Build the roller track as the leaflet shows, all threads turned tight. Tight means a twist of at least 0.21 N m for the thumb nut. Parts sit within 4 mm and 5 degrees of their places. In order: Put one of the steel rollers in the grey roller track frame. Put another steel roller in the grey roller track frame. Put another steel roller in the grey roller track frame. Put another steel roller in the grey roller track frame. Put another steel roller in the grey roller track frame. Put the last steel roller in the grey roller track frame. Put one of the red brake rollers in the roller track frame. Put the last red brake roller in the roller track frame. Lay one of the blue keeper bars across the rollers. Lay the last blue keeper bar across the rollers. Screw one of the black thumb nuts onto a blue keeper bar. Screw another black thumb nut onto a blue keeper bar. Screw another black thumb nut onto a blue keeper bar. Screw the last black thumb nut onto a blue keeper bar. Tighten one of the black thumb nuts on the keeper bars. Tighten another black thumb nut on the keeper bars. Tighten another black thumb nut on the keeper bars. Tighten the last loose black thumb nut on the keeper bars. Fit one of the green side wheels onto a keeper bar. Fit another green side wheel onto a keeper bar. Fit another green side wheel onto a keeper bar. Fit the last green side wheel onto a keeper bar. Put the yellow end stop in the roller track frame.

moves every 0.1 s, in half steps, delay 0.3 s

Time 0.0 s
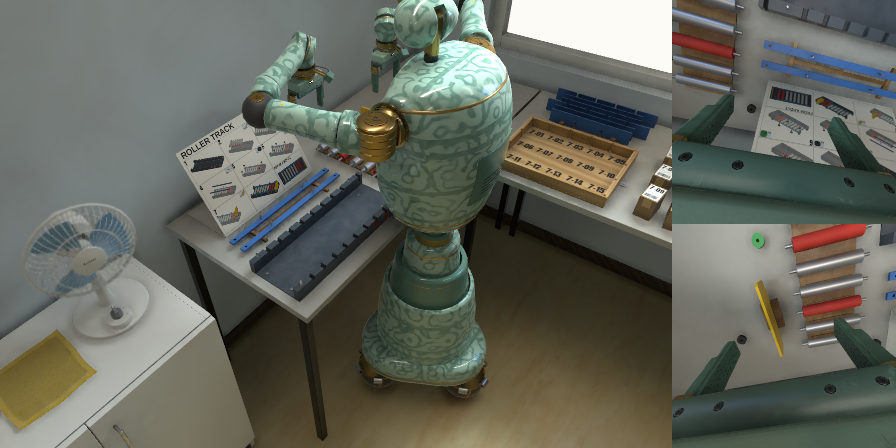C543 R533735677500600500437500423110e602675699 L468729624500600499437500423110e443682557

hold
B498502502
B495507509
B489514518
R499496494 L499498494 B483521526
B478528534
B474533541
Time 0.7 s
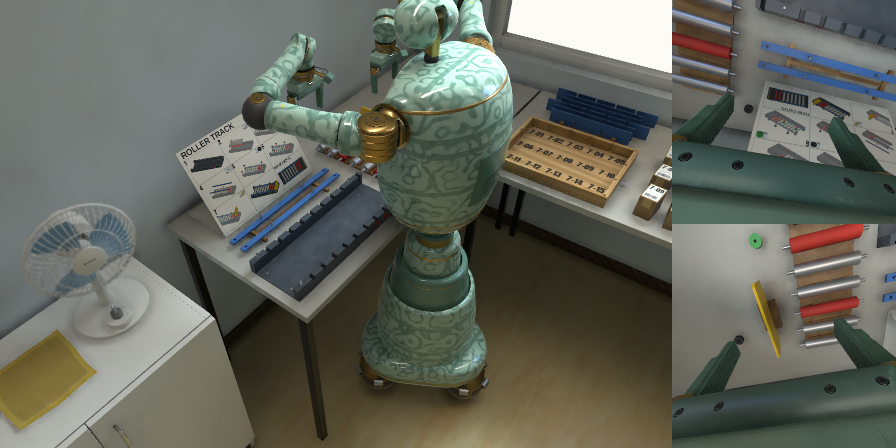C543 R531735675500600499438499422110e600675697 L467729621500600499438499422110e443682554

B470536546
B467538549
B466541551
L502498497 B466541552
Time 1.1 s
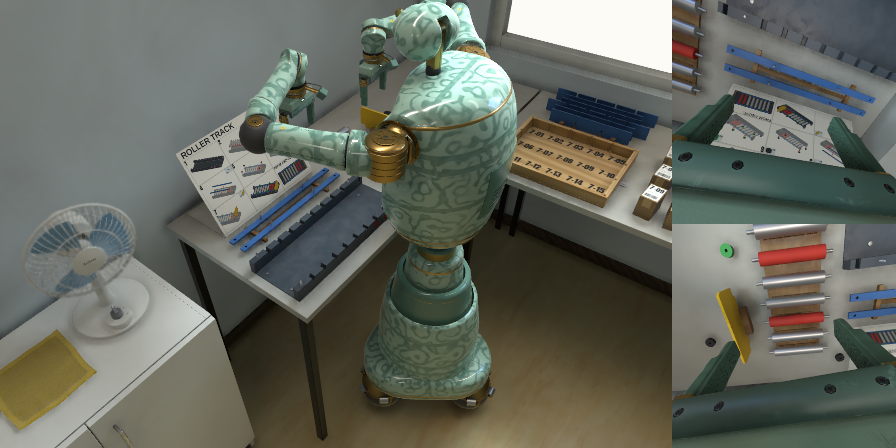C543 R521735658500600499445499416110e588675686 L463729598500600499445500416110e445682528

B467540551
B468538548
B472534543
B476529537
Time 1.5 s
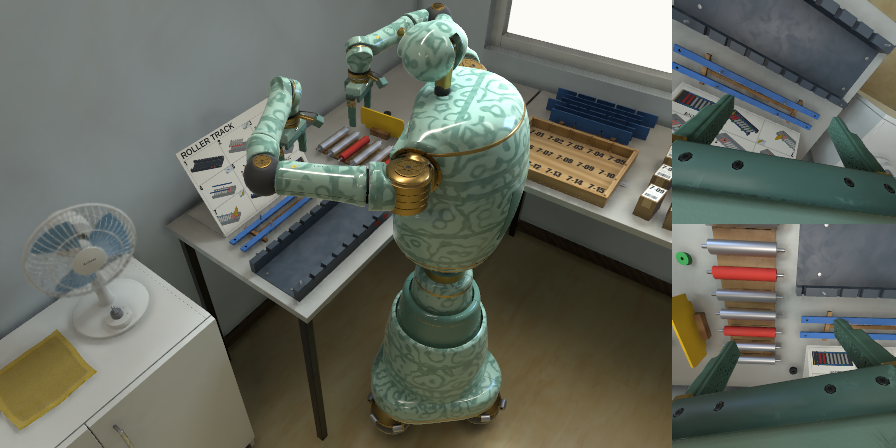C543 R508735624500600500460500408110e570675666 L460729555501600500460500408110e452682489

B481524530
B486518522
B492511513
hold
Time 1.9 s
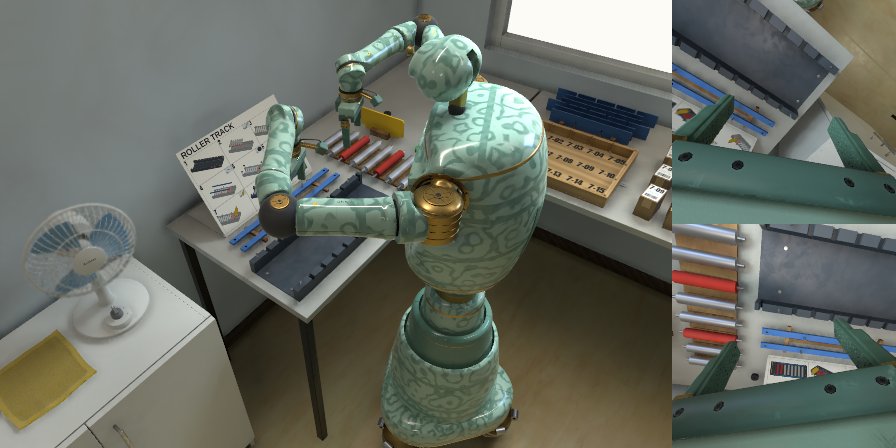C543 R502734598500600500471500404110e558675647 L463729524501600500472500404110e464682455

hold
hold
R500504500 L500504500e500494497
R501516496e496526502 L501516496e498492496
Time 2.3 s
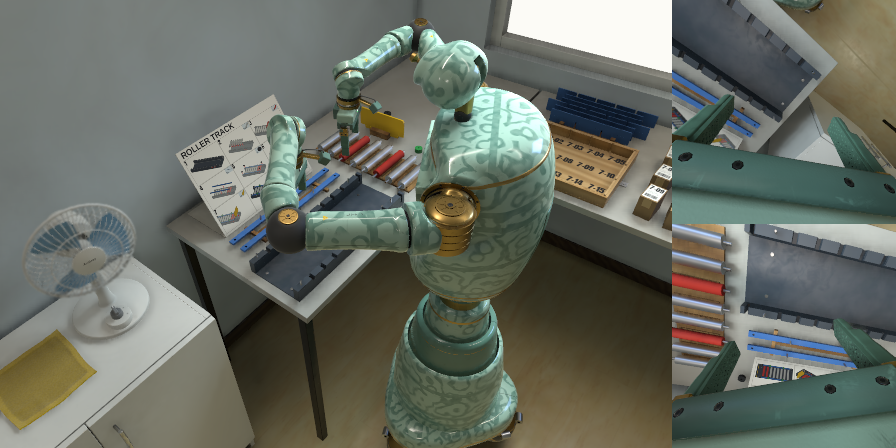C543 R501735591500600500475500403110e554675640 L464729516501600500475500403110e469682444

R501532498e494546505 L500532500e495500496
R499546502e492558507 L499546502e491512498
R499554502e492564507 L499554502e491524498
R501548498e492556507 L500548500501500498500e491526498
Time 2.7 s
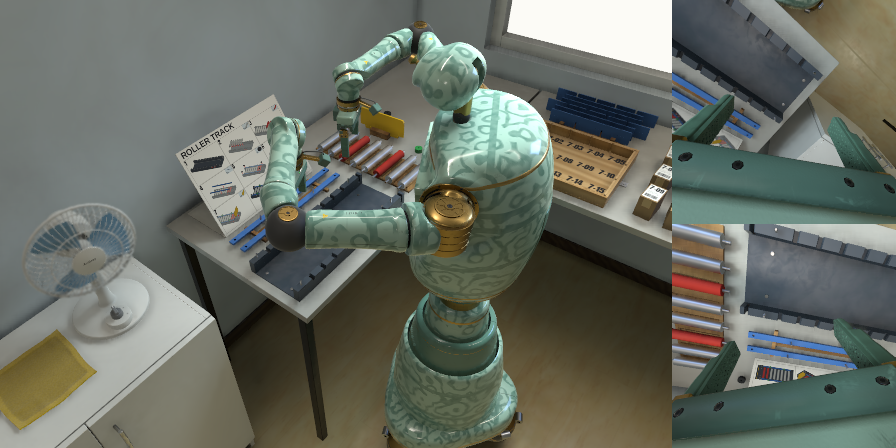C543 R501737591500600500475500403110e554677640 L464731516500600500475500403110e469681444

R501544498500500500500e494552505 L501544498e490528500
R501542498e492552507 L501542498e490530500
R500544500e492554507 L500542500e489532501
R500542500e492554507 L500544500e489534501
